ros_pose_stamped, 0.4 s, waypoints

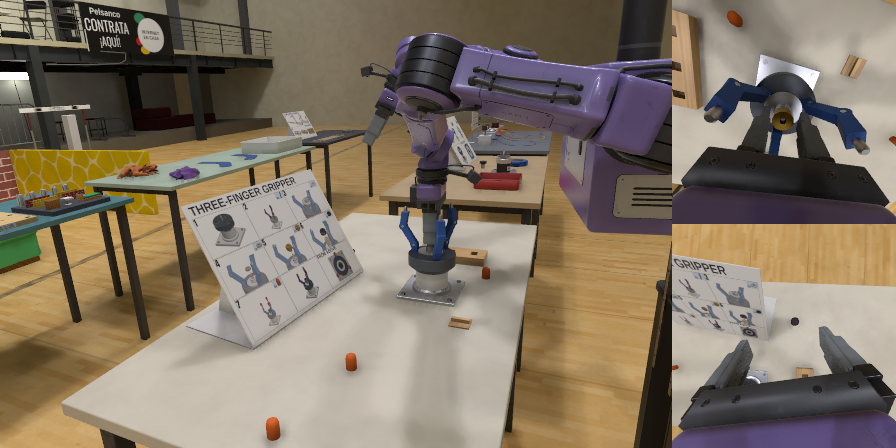R 560 -246 1124, 50 0 -87, 9 -99 5, 94. L 388 -83 917, 0 0 -100, 4 100 0, 38. Base. Camera 274 900 1242, 31 -91 -28, -95 -31 -5
right_pose: {position: {x: 0.5596, y: -0.2464, z: 1.1238}, orientation: {x: 0.964, y: 0.053, z: 0.259, w: 0.014}}
right_gripper: {position: 0.0939}
left_pose: {position: {x: 0.3885, y: -0.0834, z: 0.9167}, orientation: {x: -0.022, y: -1.000, z: 0.000, w: 0.001}}
left_gripper: {position: 0.0384}
base: {forward: 0.0000, left: 0.0000, turn_left: 0.000}

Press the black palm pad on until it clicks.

right_pose: {position: {x: 0.5764, y: -0.2529, z: 1.0718}, orientation: {x: 0.973, y: 0.084, z: 0.213, w: 0.005}}
right_gripper: {position: 0.0829}
left_pose: {position: {x: 0.3895, y: -0.0807, z: 0.9740}, orientation: {x: -0.023, y: -1.000, z: -0.001, w: -0.001}}
